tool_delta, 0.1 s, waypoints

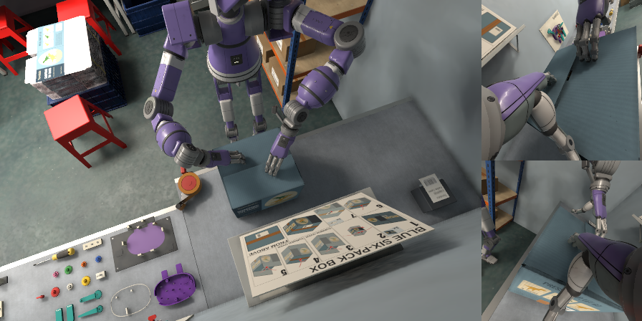R -153 1051 372, 1 100 0, 97 -1 23, 96, tips 15 -36 106, 21 130 107, 4 130 108, -13 131 104. L 68 1047 398, -1 100 -1, 45 2 89, 96, tips 15 36 106, 23 -129 108, 4 -131 107, -12 -131 104. Base. Camera 2097, -7 94 34, 100 8 0

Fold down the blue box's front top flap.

R501500499500500501499t500500500i500500500m500497501r500500500 L500500504498500500499t500500500i501504502m501502501r500501501 B500500500
